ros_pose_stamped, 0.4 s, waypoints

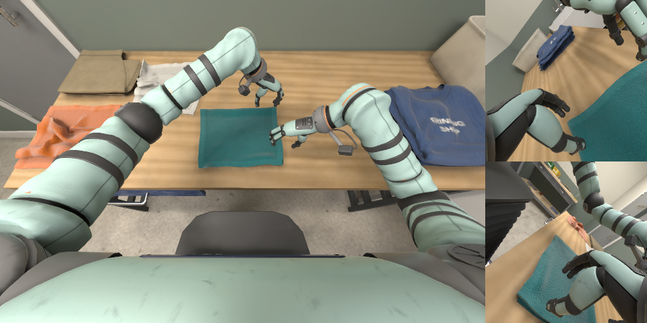R 383 -125 894, 3 12 -99, 15 98 12, 49, tips 12 9 104, 18 70 105, 3 70 106. L 539 -83 893, 1 6 -100, -16 99 6, 48, tips 12 -9 105, 18 -70 105, 3 -70 106. Base. Head 0 57. Camera 141 -1 1316, 40 0 -92, 0 -100 0
right_pose: {position: {x: 0.3827, y: -0.1249, z: 0.8940}, orientation: {x: 0.074, y: 0.995, z: 0.060, w: 0.011}}
right_gripper: {position: 0.0488}
right_thumb: {thumb_x: 0.0125, thumb_y: 0.0086, thumb_z: 0.1043}
right_index: {index_x: 0.0182, index_y: 0.0698, index_z: 0.1053}
right_middle: {middle_x: 0.0034, middle_y: 0.0703, middle_z: 0.1055}
left_pose: {position: {x: 0.5393, y: -0.0825, z: 0.8933}, orientation: {x: -0.078, y: 0.997, z: 0.028, w: 0.010}}
left_gripper: {position: 0.0484}
left_thumb: {thumb_x: 0.0122, thumb_y: -0.0089, thumb_z: 0.1048}
left_index: {index_x: 0.0177, index_y: -0.0702, index_z: 0.1054}
left_middle: {middle_x: 0.0031, middle_y: -0.0697, middle_z: 0.1057}
base: {forward: 0.0000, left: 0.0000, turn_left: 0.000}
head: {pan: 0.000, tilt: 1.000}

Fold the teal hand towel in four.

right_pose: {position: {x: 0.3806, y: -0.1143, z: 0.8849}, orientation: {x: 0.000, y: 0.999, z: 0.052, w: 0.001}}
right_gripper: {position: 0.0496}
right_thumb: {thumb_x: 0.0125, thumb_y: 0.0092, thumb_z: 0.1043}
right_index: {index_x: 0.0181, index_y: 0.0700, index_z: 0.1053}
right_middle: {middle_x: 0.0035, middle_y: 0.0697, middle_z: 0.1056}
left_pose: {position: {x: 0.5460, y: -0.1068, z: 0.8840}, orientation: {x: -0.001, y: 0.999, z: 0.041, w: 0.000}}
left_gripper: {position: 0.0499}
left_thumb: {thumb_x: 0.0123, thumb_y: -0.0083, thumb_z: 0.1048}
left_index: {index_x: 0.0177, index_y: -0.0704, index_z: 0.1054}
left_middle: {middle_x: 0.0031, middle_y: -0.0703, middle_z: 0.1057}
base: {forward: 0.0002, left: -0.0001, turn_left: 0.000}
head: {pan: -0.002, tilt: 0.999}
